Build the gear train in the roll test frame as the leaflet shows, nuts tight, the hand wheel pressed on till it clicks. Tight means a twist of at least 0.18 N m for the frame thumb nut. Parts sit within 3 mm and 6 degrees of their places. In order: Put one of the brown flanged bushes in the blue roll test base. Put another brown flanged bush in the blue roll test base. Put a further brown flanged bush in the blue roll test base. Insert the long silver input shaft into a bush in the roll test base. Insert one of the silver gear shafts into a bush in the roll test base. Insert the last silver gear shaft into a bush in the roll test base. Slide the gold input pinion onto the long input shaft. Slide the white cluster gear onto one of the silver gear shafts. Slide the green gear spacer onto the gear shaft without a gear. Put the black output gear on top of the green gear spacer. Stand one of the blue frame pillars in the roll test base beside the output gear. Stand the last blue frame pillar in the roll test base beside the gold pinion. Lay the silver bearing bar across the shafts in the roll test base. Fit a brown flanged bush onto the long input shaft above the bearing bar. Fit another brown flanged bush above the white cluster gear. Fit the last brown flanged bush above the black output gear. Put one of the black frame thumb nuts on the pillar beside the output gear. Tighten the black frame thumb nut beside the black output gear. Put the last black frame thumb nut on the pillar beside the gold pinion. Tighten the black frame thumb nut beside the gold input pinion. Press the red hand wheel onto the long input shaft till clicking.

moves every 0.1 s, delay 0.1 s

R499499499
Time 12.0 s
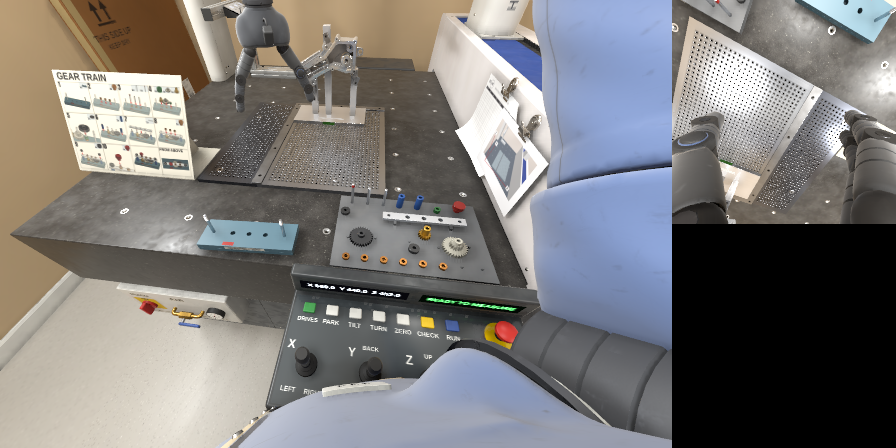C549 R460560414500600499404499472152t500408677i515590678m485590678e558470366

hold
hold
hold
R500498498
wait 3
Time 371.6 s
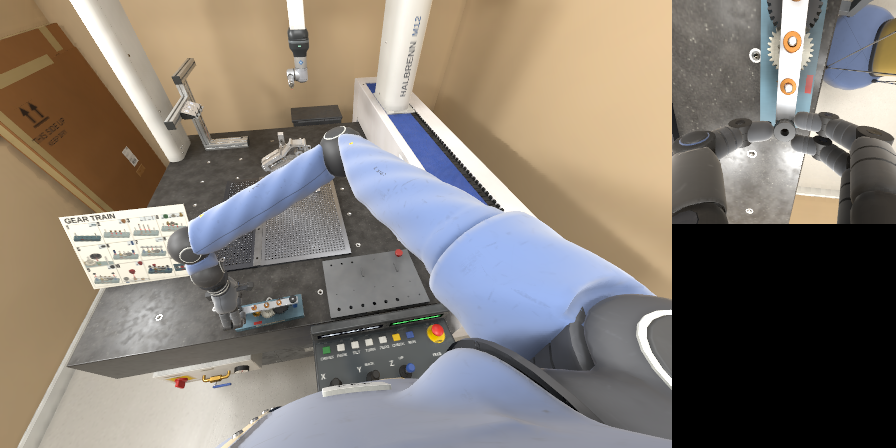C548 R416700330500600500532500405022t500476658i515521660m485519658e502578379

R499499499501449500500t500506499i500496499m500498500
R499499498500475500500t500509496i500494497m500495498
R500499499500516500500i500495498e502505500
R501499499500543500500t500506497i500495498m500496499
R501498499500551500500t500506498m500498500
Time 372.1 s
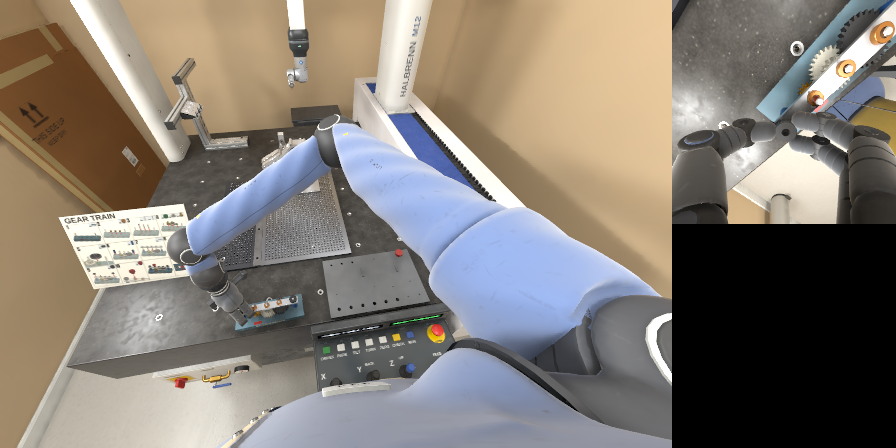C548 R416700330500600500573500432015t500480657i515518659m485517658e500573379

R501499499500552500500t500504498i500497499m500499500
R501499498500552501500t500504498i500498499
R501499498500550501500t500503499i500499499m500501500e509517499
R501499498500550500500t500502499
R501499497500550500500
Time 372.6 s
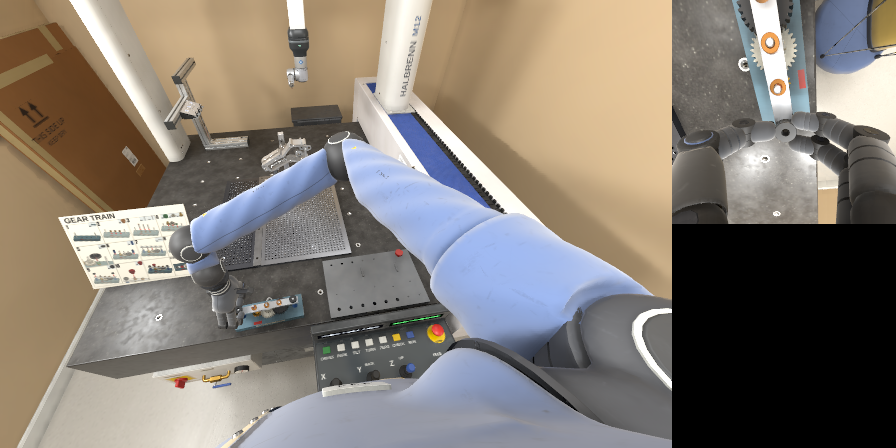C549 R416700330499600500490500401015t500480658i515518660m485517659e505583379

R501499496500550500500t500501500i500499500
R500498496500550500500t500501500m500499500
R500499497500535500500t500499499i500502500m500501500
R499499498500497500500t500498499i500504500m500502500e499496501
R499500498501466500500i500503500
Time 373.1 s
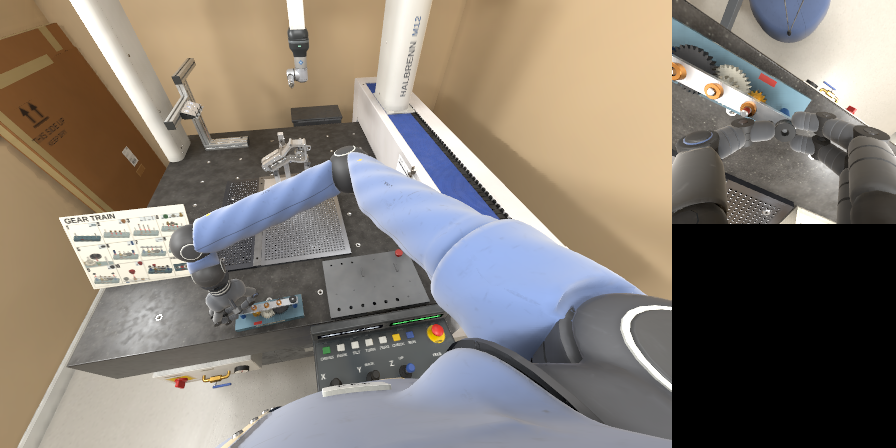C549 R417700330500600500420500441018t500478659i515518660m485518659e508592378

R499499499501454500500
R499499500501451499500m500501500
R498499499500451499500
R498499499500451500500
R499499499500451500500
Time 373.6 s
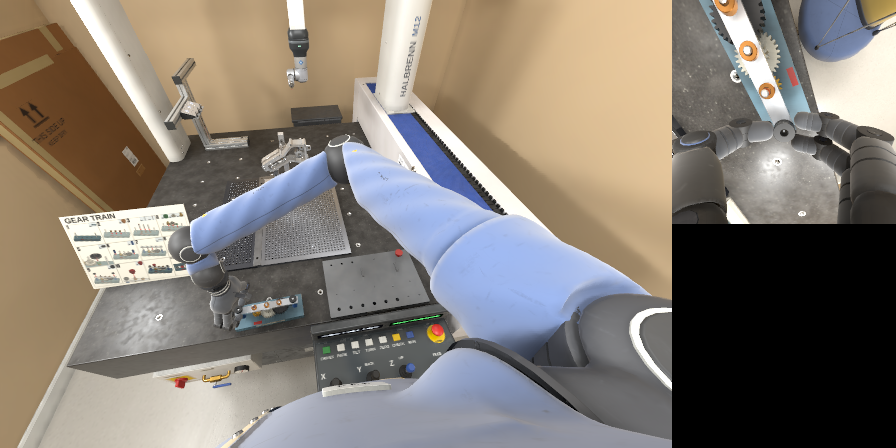C548 R416700330500600500484500401022t500476658i515521660m485520659e505584379

R499499499501450500500e491480501
R499499498501450500500m500501501
R499499498500449499500t500504500i500498500m500499500
R499499498500456499500t500507497i500495498m500495498
R499499499500491500500t500510496i500492497m500492497
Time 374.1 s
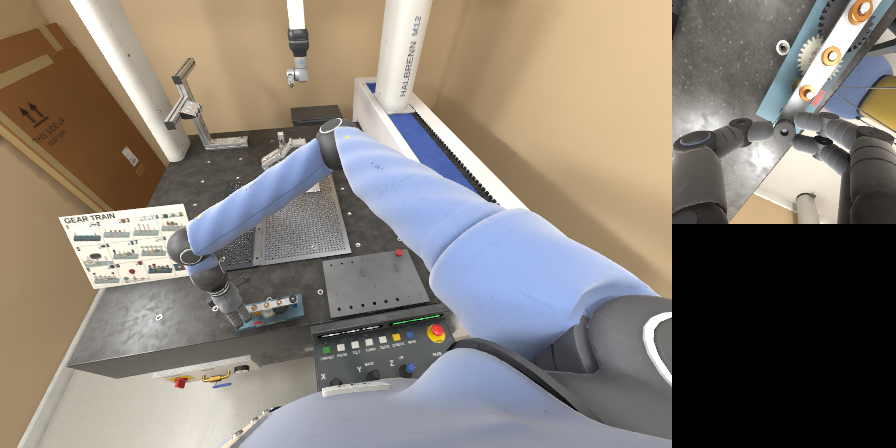C548 R416700330500600501570500429021t500477658i515521660m485521660e500574379

R500499499500529501500t500507497i500495498m500495498
R501499499500548501500i500495498m500497499e511518501
R501498499500552500500i500496499m500498500
R501498498500552500500t500505498m500499500
R501499498500551500500t500504498i500497499m500499500
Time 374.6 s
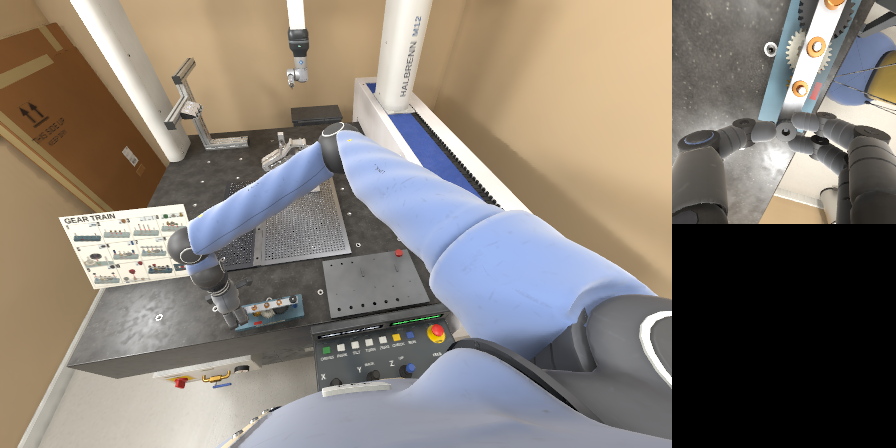C549 R416701330500600500537500407014t500480658i515518659m485516658e502578379

R501499497500550500500t500503498i500498499m500501500
R501499497500550500500t500502499i500499500e508517499
R501499497500550501500t500502499
R501499497500550501500t500501500i500499500
R501499496500549500500t500500499i500501500
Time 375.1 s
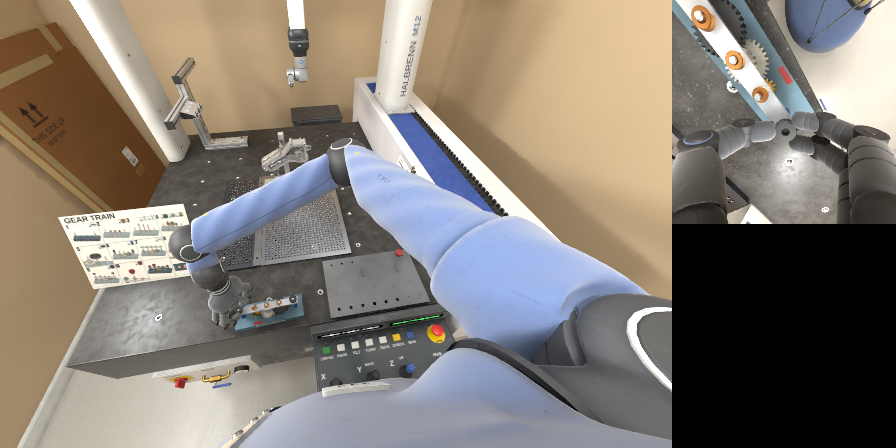C549 R417700330500600500448500414016t500479658i515518660m485517659e507587378

R500499497500521500500t500498500i500502500m500501500e500505498
R499499498501482500500t500498500i500503500m500502500
R499499499501458499500t500499500
R499499499500452499500
R498499499500451500500
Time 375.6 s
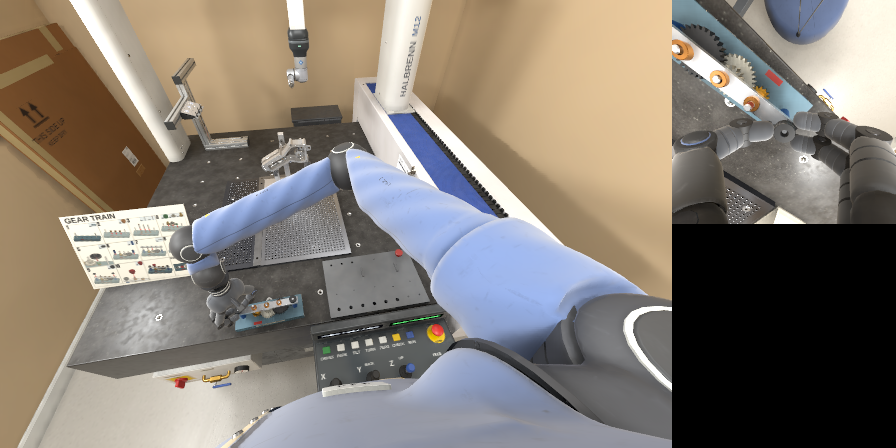C548 R417700330500600501441500419021t500477659i515520660m485519659e506588378

R498499499500452500500
R499499499501452500500t500500499e493481502
R499499499501450500500
R498499499500449499500t500501500m500501501
R499499498500450499500t500502500i500499500m500500501
